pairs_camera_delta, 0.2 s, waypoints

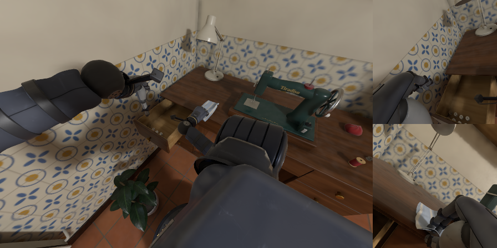R 93 -64 815, 35 8 93, 44 -89 -8, 4, tips 16 34 125, 21 53 126, 4 54 126, -12 52 122, -27 55 109. L -149 -90 472, 8 47 88, 15 87 -47, 96, tips 15 12 123, 21 -106 124, 4 -106 125, -13 -107 122, -28 -104 102. Camera 1350, 0 -65 -76

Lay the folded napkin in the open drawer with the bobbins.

R: position x=-1 y=+1 z=+0 rotation rx=-0.1 ry=+0.0 rz=+0.0 grip=-4 thumb thumb_x=-1 thumb_y=+6 thumb_z=+0 index index_x=+0 index_y=-6 index_z=-1 middle middle_x=+0 middle_y=-7 middle_z=-1 ring ring_x=+0 ring_y=-5 ring_z=+0 little little_x=+0 little_y=-5 little_z=+0 | L: position x=+0 y=+0 z=+0
